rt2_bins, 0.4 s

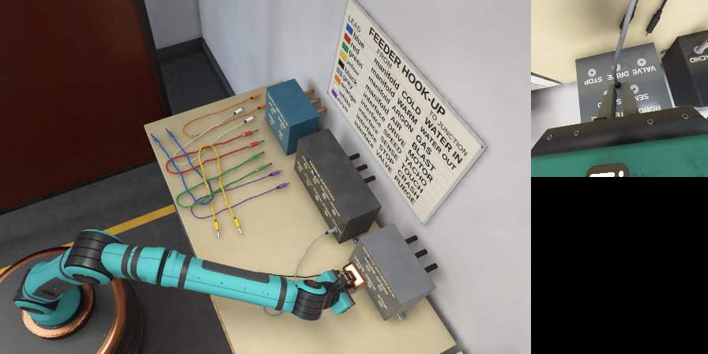R 839 -695 127, 75 -13 -65, 17 98 1, 12. Camera 374 -826 1352, 34 40 -85, 79 -62 3

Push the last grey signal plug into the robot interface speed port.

0 144 118 124 128 128 128 254
